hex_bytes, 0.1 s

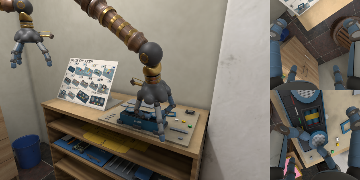R 94 307 611, 14 95 26, 99 -16 3, 34, tips 0 -32 164, 116 0 177, 0 21 157, -121 0 175. L -568 112 874, 0 100 0, 95 0 -30, 195, tips 0 110 179, 110 0 179, 0 -110 179, -110 0 179. Camera 373, 0 29 96, 100 -1 0

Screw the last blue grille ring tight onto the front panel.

7FF801800800800800EA58008008007EA800806800800800800800800800801800800800800000800800800800800800800800800800800800
